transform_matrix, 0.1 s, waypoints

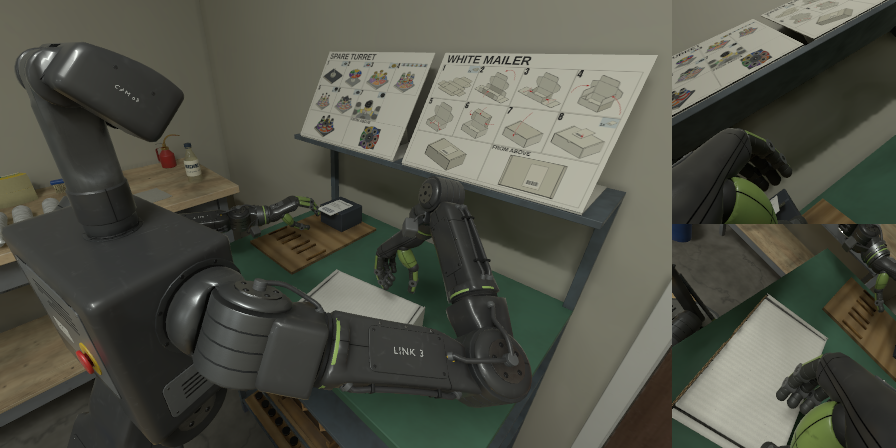R 419 -244 1038, -7 -25 -97, 0 97 -25, 43, tips 15 18 125, 21 76 126, 4 76 125, -12 76 122, -28 78 109. L 606 152 1000, 64 -46 -62, -52 34 -79, 40, tips 15 -20 124, 21 -74 125, 4 -75 125, -12 -75 122, -27 -77 109. Base. Camera -118 -460 1501, 72 51 -48, 57 -82 -1
right matrix: -0.997 0.003 -0.074 0.419 0.021 0.969 -0.245 -0.244 0.071 -0.246 -0.967 1.038; gripper: 0.043; thumb: 0.015 0.018 0.125; index: 0.021 0.076 0.126; middle: 0.004 0.076 0.125; ring: -0.012 0.076 0.122; little: -0.028 0.078 0.109
left matrix: -0.573 -0.517 0.636 0.606 -0.819 0.337 -0.464 0.152 0.026 -0.787 -0.617 1.000; gripper: 0.040; thumb: 0.015 -0.020 0.124; index: 0.021 -0.074 0.125; middle: 0.004 -0.075 0.125; ring: -0.012 -0.075 0.122; little: -0.027 -0.077 0.109
base: 0.000 0.000 0.000

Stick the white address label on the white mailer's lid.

right matrix: -0.997 0.003 -0.073 0.419 0.021 0.969 -0.245 -0.244 0.070 -0.246 -0.967 1.038; gripper: 0.042; index: 0.022 0.076 0.125; middle: 0.004 0.075 0.126; little: -0.027 0.078 0.109
left matrix: -0.573 -0.494 0.654 0.645 -0.819 0.330 -0.469 0.191 0.016 -0.805 -0.593 0.991; thumb: 0.015 -0.020 0.125; ring: -0.012 -0.074 0.122; little: -0.027 -0.076 0.109
